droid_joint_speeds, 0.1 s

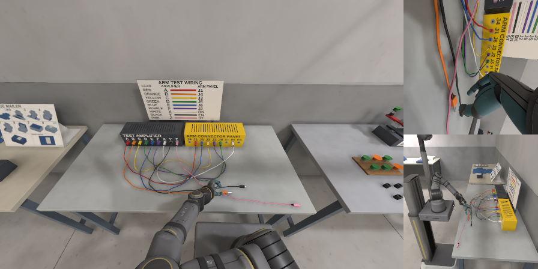R joints -111 68 -56 136 -6 16 56, 345 72 47, 5 -71 -71, 100 6 1, 14, tips 13 21 104, 13 58 105, 6 37 62. Torso joints 585. Base. Camera 20 162 761, 72 2 -70, 3 -100 0

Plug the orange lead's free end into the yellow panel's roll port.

[0.29, 0.30, 0.13, 0.11, 0.04, -0.51, 0.04, 0.83, 0.000, 0.000, 0.000, 0.000, 0.000, 0.000, 0.000, 0.000, 0.000, 0.000, 0.000, 0.000, 0.00]
